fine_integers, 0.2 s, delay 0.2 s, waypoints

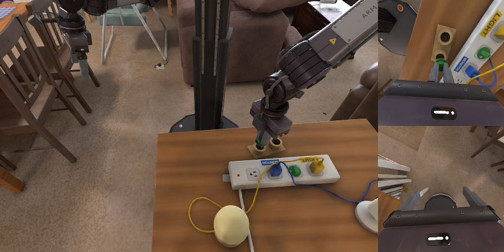R 327 -351 985, 19 -17 -97, -64 -77 0, 110. L 363 258 838, 1 0 -100, 75 66 0, 11. Base. Camera 798 171 1382, -61 -21 -77, -27 96 -5
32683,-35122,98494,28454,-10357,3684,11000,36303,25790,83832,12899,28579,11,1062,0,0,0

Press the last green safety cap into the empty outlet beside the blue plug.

32689,-35152,98486,28474,-10241,3703,11000,38081,24535,84839,22599,21827,18,0,-54,-34,3
